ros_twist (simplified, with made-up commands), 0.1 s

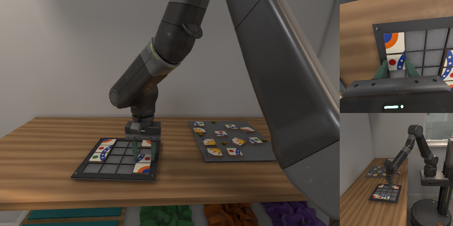R 478 318 30, 0 -1 -100, 7 100 -1, 47. Base. Camera -71 276 387, 94 -7 -34, -6 -100 3

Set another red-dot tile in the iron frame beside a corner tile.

twist: {linear: {x: 0.000, y: 0.000, z: 0.000}, angular: {x: 0.00, y: 0.00, z: 0.00}}
gripper: {position: 0.057}
cmd_vel: {linear: {x: 0.000, y: 0.000}, angular: {z: 0.00}}
